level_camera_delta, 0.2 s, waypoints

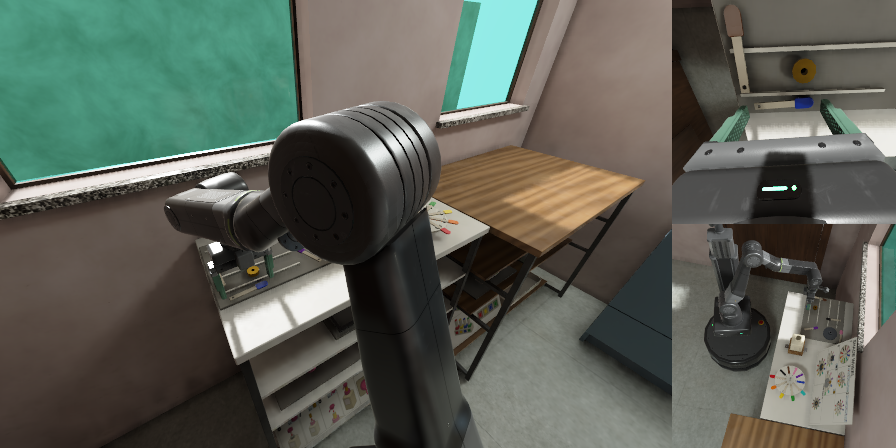R -205 458 446, 0 100 0, 81 0 58, 102. Base. Head 42 34. Camera 496, 0 55 83, 100 0 0

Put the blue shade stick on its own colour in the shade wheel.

R501517500500501500500 B500500500 E498500
